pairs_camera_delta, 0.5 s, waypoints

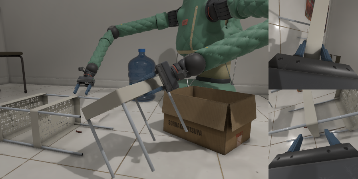R -349 19 1279, -23 79 -57, -95 -5 31, 76. L 37 -7 748, -91 42 0, -42 -90 6, 46. Camera 461, -1 -98 -19

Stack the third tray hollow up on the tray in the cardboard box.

R: position x=-1 y=-1 z=-1 rotation rx=+0.1 ry=+0.0 rz=-0.1 | L: position x=-14 y=-17 z=+7 rotation rx=-5.7 ry=-10.0 rz=-10.7 grip=-10
